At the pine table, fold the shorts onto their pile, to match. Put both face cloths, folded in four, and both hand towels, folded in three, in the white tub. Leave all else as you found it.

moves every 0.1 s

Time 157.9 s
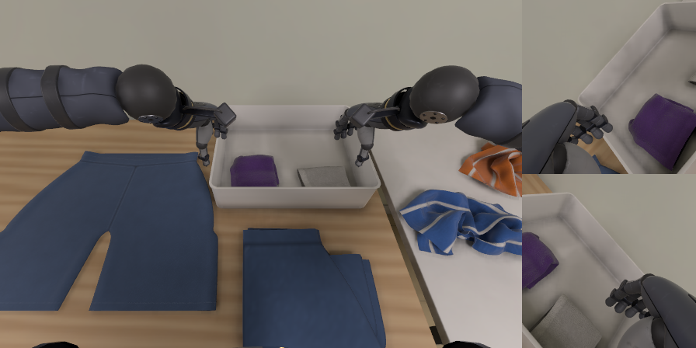C552 R551595343500600501472499596072t515503624i521590626m504590625r488591622l473591609e629551277 L475594343501600501472501404073t515497625i521410626m504410625r487409622l472408608e388540294 E500552

R505494466500491500500 L471495466500509500500
R505495465500492500500 L470496465499509501500
R505496464499492500500 L469497464499508501500
R505498464499492500500 L470498464499508500500
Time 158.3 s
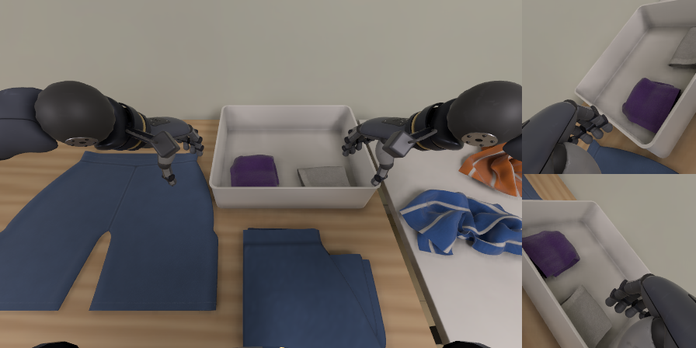C552 R554592326500600500459500591072t515503624i521590626m504590625r488591622l473591609e635551265 L460592327500600501458501409073t515497625i521410626m504410625r487409622l472408608e373543276 E500552

R503499471500493500500 L476499470500507500500
R502499480500495500500 L483499479500505500500
R502500490 L491500491
hold
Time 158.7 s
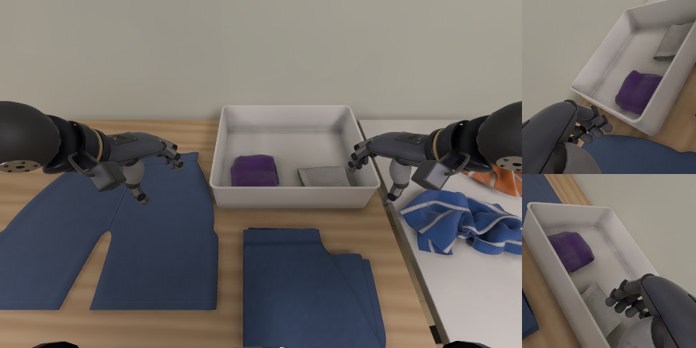C552 R555591317500600501452499588072t515503624i521590626m504590625r488591622l473591609e638551257 L452592317501600501452501413073t515497625i521410626m504410625r487409622l472408608e367546262 E500552

R500501501
hold
L500500499 E500502
E500516
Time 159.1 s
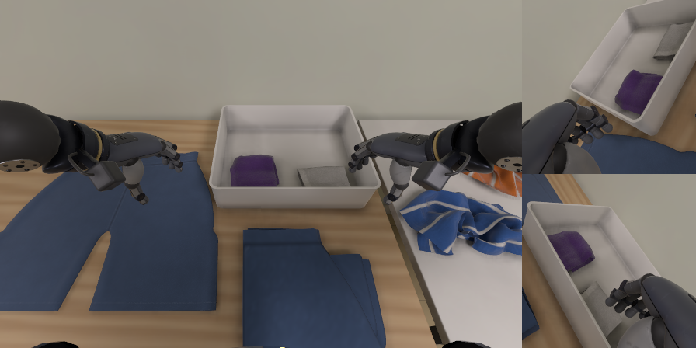C552 R555592317500600500452500588072t515503624i521590626m504590625r488591622l473591609e637551257 L452592317500600500452501412073t515497625i521410626m504410625r487409622l472408608e366546262 E500552

E500539
E500556
E500554
hold
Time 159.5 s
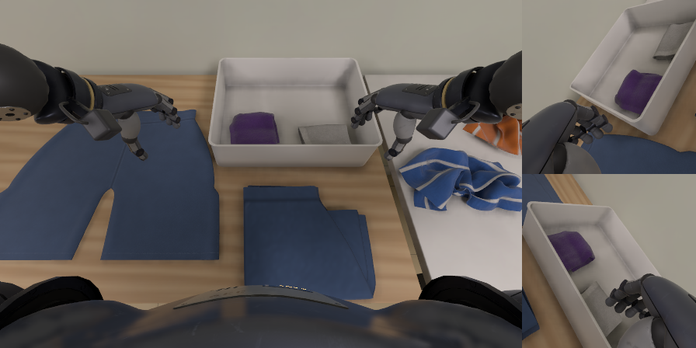C561 R555589319500600500452500588072t515503624i521590626m504590625r488591622l473591609e637548259 L452589319500600500451501413073t515497625i521410626m504410625r487409622l472408608e366543264 E500561

hold
hold
hold
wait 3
B500500501
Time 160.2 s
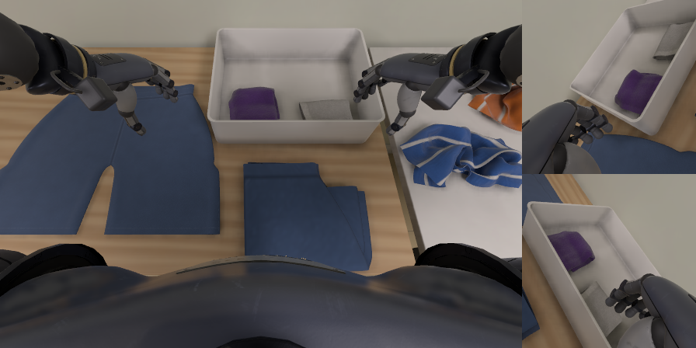C566 R555588320500600500452500588072t515503624i521590626m504590625r488591622l473591609e637547260 L452588321500600500451501413073t515497625i521410626m504410625r487409622l472408608e367542266 E500566

B500500505
B500500512
B500500519
B500500526
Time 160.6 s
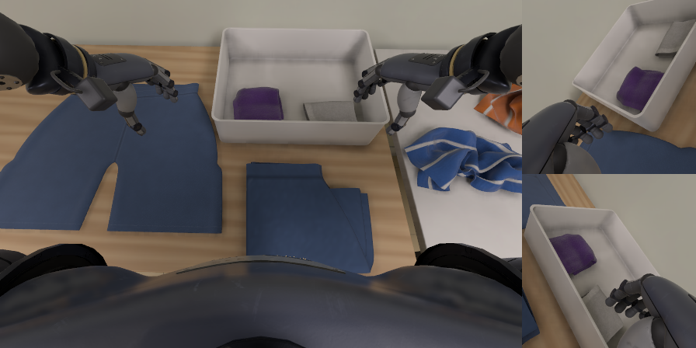C566 R555588320500600500452500588072t515503624i521590626m504590625r488591622l473591609e637547260 L452588321500600500451501413073t515497625i521410626m504410625r487409622l472408608e366542266 E500566

L499500500 B500500532
R499500500 B500500539
L499500499 B500500544
B500500550
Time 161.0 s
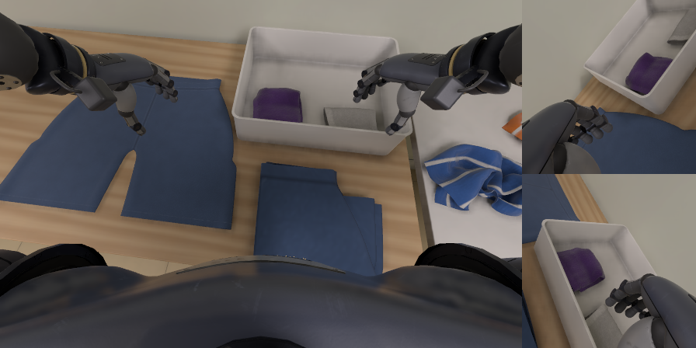C566 R555588320500600500452500588072t515503624i521590626m504590625r488591622l473591609e637547263 L452588321500600500451501413073t515497625i521410626m504410625r487409622l472408608e366542263 E500566

B500500555
B500500561
B500500565
B500500569
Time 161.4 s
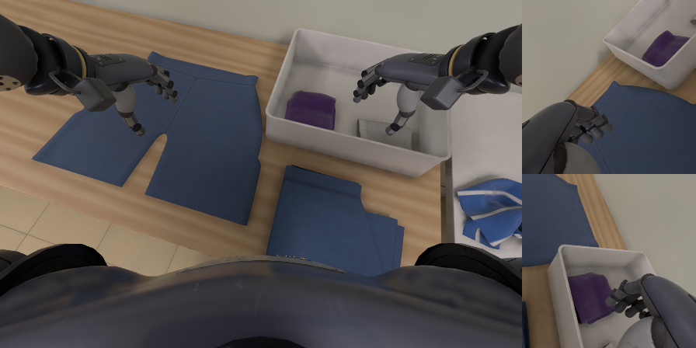C566 R555588320500600500452500588072t515503624i521590626m504590625r488591622l473591609e637547260 L452588321500600500451501413073t515497625i521410626m504410625r487409622l472408608e366542265 E500566

R499500500 B500500573
R499499500500499500500 B500500576
L499500500 B500500579
R500500500 B500500581
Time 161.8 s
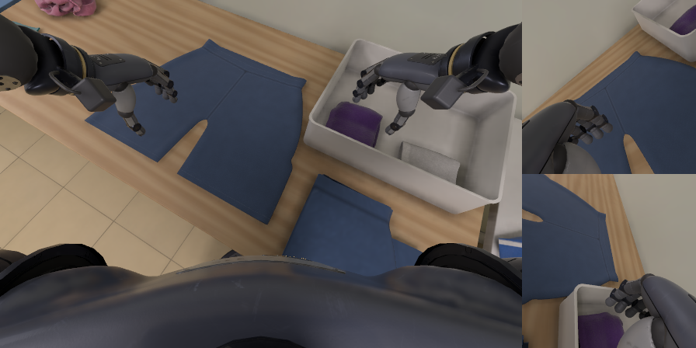C566 R555587320500600500452500588072t515503624i521590626m504590625r488591622l473591609e636547265 L452588321500600500451501413073t515497625i521410626m504410625r487409622l472408608e365542261 E500566

R500500500 B500500583
B500500585
B500500586
B500500586
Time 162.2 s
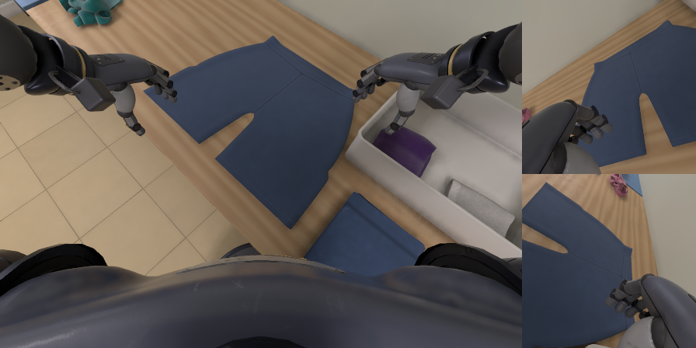C566 R555588320500600500452500588072t515503624i521590626m504590625r488591622l473591609e637547261 L452588321500600500451501413073t515497625i521410626m504410625r487409622l472408608e366542265 E500566

B500500584
B500500583
B500500582
B500500581
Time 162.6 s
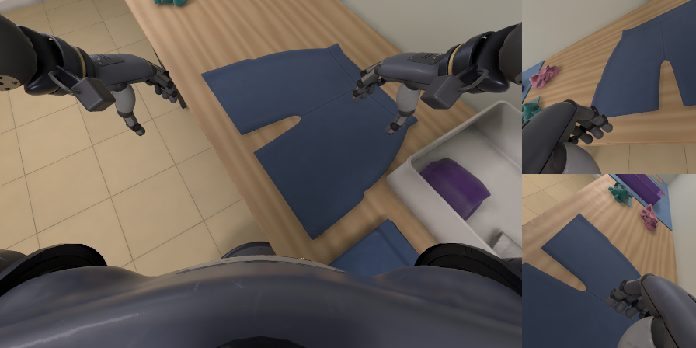C566 R555587320500600500452500588072t515503624i521590626m504590625r488591622l473591609e636547265 L452588321500600500451501413073t515497625i521410626m504410625r487409622l472408608e365542261 E500566

B500500578
B500500574
B500500570
B500500566
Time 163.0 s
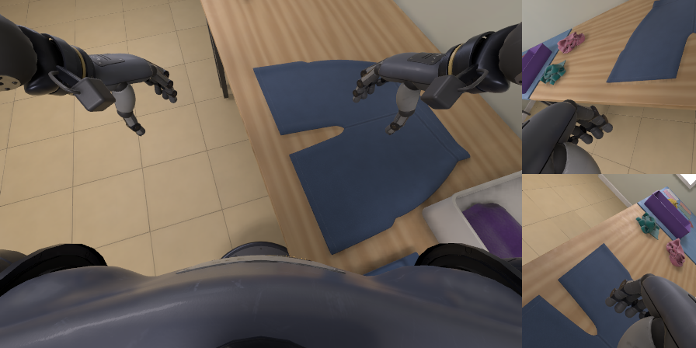C566 R555587320500600500452500588072t515503624i521590626m504590625r488591622l473591609e636547264 L452588321501600500451501413073t515497625i521410626m504410625r487409622l472408608e365542261 E500566

B500500562
B500500557
B500500551
R501500500 B500500546
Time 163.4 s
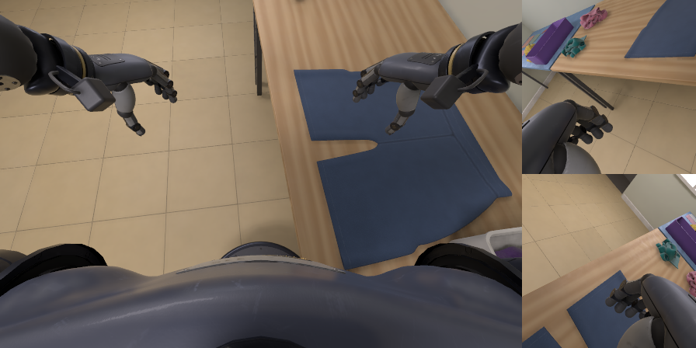C566 R555587320500600500452500588072t515503624i521590626m504590625r488591622l473591609e637547261 L452588321501600500451501413073t515497625i521410626m504410625r487409622l472408608e366542265 E500566

L501499500 B500500540
R501500499 B500500534
L501500500 B500500527
B500500520
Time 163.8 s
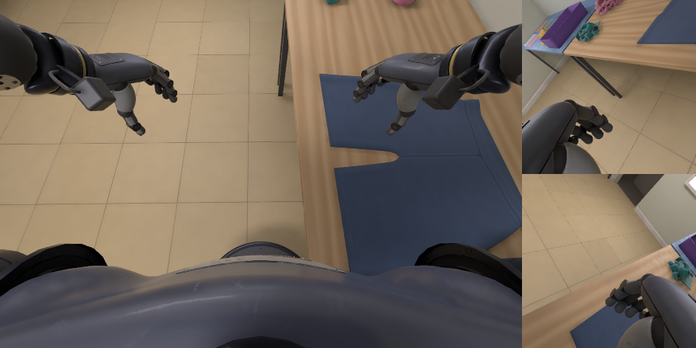C566 R555587320500600500452500588072t515503624i521590626m504590625r488591622l473591609e638547260 L452588321500600501451501413073t515497625i521410626m504410625r487409622l472408608e366542265 E500566

B500500513
R501500500500501500500 L501500500 B500500507
B502500502
B508500500
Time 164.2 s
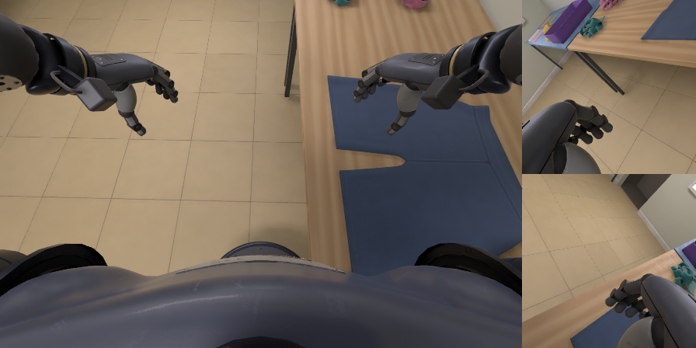C566 R555587320500600500452500588072t515503624i521590626m504590625r488591622l473591609e637547261 L452588321500600501451501413073t515497625i521410626m504410625r487409622l472408608e367542266 E500566

B517500499
B526500499
B534500499
B542500500
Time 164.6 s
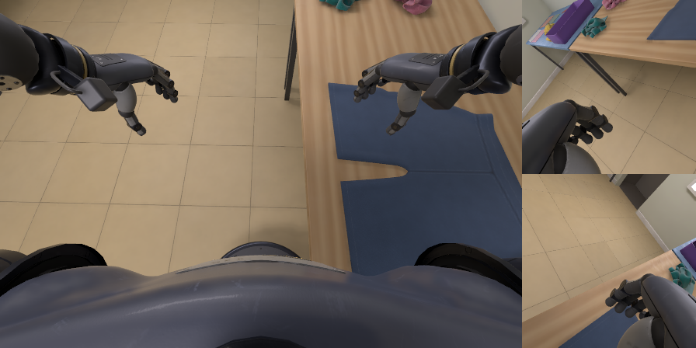C566 R555587320500600500452500588072t515503624i521590626m504590625r488591622l473591609e637547261 L452588321500600501451501413073t515497625i521410626m504410625r487409622l472408608e367542266 E500566

B549500500
B554500500
B559500500
B564500500
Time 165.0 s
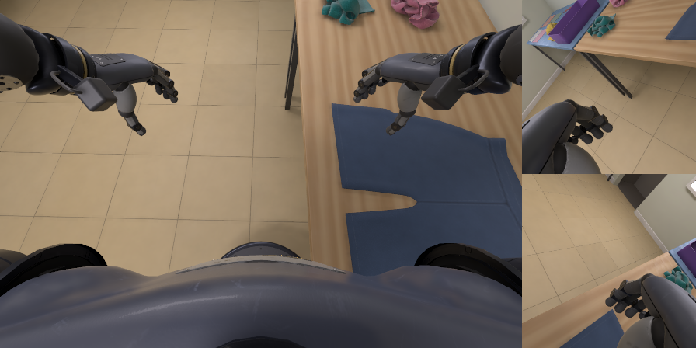C566 R555587320500600500452500588072t515503624i521590626m504590625r488591622l473591609e637547261 L452588321500600501451501413073t515497625i521410626m504410625r487409622l472408608e366542266 E500566

B567500500
B569500500
B570500500
B570500500
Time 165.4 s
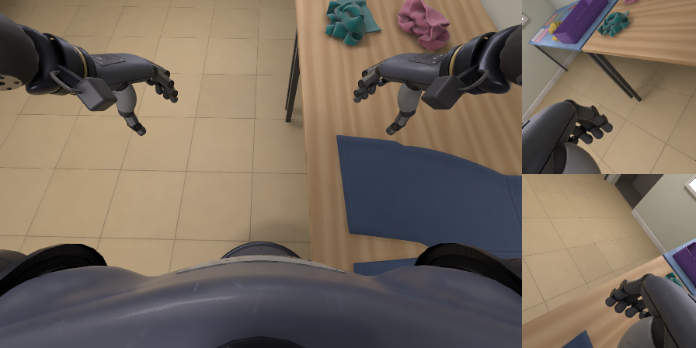C566 R555588320500600500452500588072t515503624i521590626m504590625r488591622l473591609e637547260 L452588321500600500451501413073t515497625i521410626m504410625r487409622l472408608e366542266 E500566

B569500499
B568500499
B564500500
B560500500
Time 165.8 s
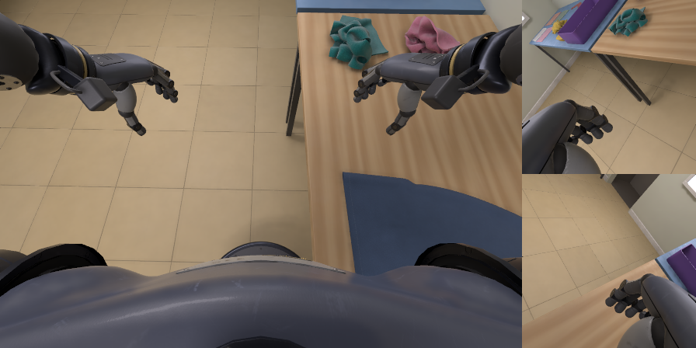C566 R555588320500600500452500588072t515503624i521590626m504590625r488591622l473591609e637547263 L452588321500600500451501413073t515497625i521410626m504410625r487409622l472408608e367542269 E500566

B555500500
B549500500
B542500500
B534500500
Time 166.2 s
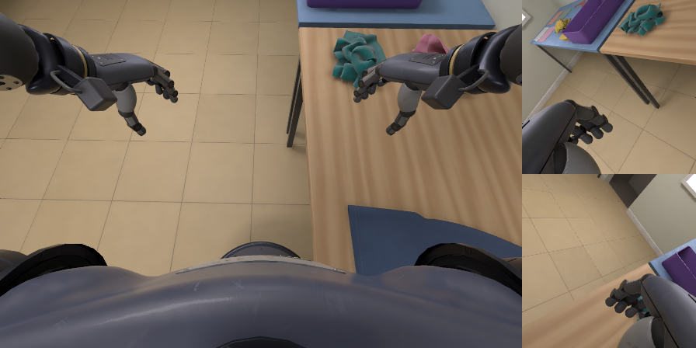C566 R555588320500600500452500588072t515503624i521590626m504590625r488591622l473591609e637547260 L452588321500600500451500413073t515497625i521410626m504410625r487409622l472408608e367542265 E500566

B526500500
B518500500
B510500500
B503500498
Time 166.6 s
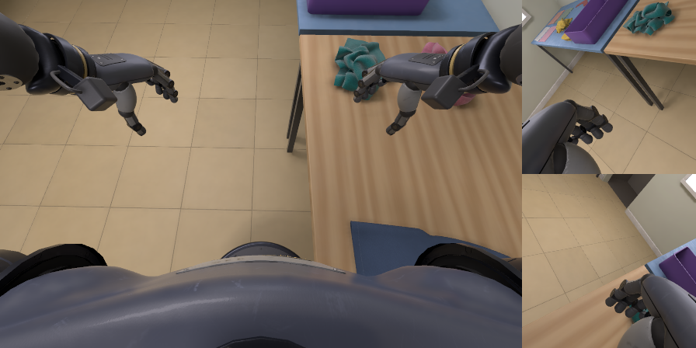C566 R555588320500600500452500588072t515503624i521590626m504590625r488591622l473591609e637547260 L452588321500600500451500413073t515497625i521410626m504410625r487409622l472408608e367542265 E500566

B500500494
B499500487
B500500480
L501500501 B500500473
